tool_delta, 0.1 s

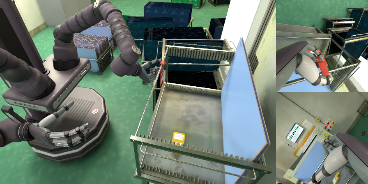R -224 434 381, 84 -10 53, 53 -3 -85, 114, tips 15 -24 137, 21 109 141, 4 109 141, -13 110 136, -28 111 118. L 77 536 786, 85 0 53, 6 -99 -9, 34, tips 15 -7 140, 15 -77 141, 7 -35 78, -9 -32 69, -22 -32 61. Camera 1234, -4 67 74, 100 6 0

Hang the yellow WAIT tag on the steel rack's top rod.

R500500500500500500500 L502506500t500500500i500500500m500500501r500500501l500500500
